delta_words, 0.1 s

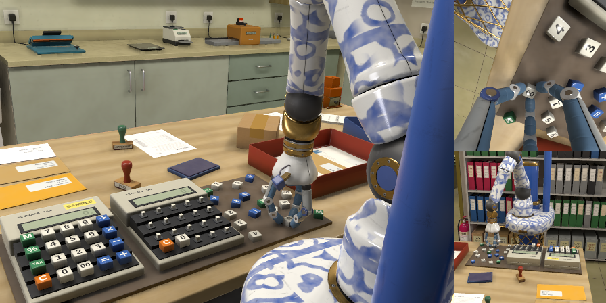R 157 462 829, -1 100 0, -52 0 86, 21, tips 0 -17 146, 17 10 146, -17 9 146. Base. Camera 487, 2 36 93, 100 -6 0

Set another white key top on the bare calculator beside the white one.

R left 8 up 5 near 6 ccw 4 close 17t500508497i491495496m507496496 B500500500
